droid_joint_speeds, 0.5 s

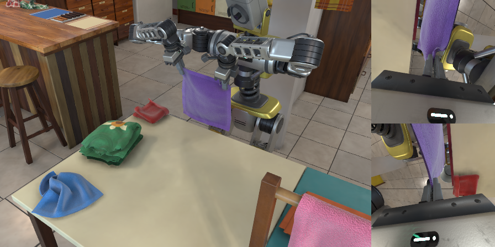R joints 89 69 -62 138 -48 106 -13, 205 -217 1074, -33 11 -94, 94 6 -33, 3. L joints 120 20 -96 125 -45 67 11, 193 -8 1064, -32 -15 -93, -94 -6 34, 4. Torso joints 413. Base. Camera 1223 538 1659, -67 -48 -56, -59 81 1

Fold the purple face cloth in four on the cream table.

[-0.10, -0.03, -0.05, -0.05, -0.24, -0.04, -0.11, 1.00, -0.01, 0.00, -0.13, -0.03, -0.14, -0.04, -0.07, 1.00, 0.000, 0.000, 0.000, 0.000]
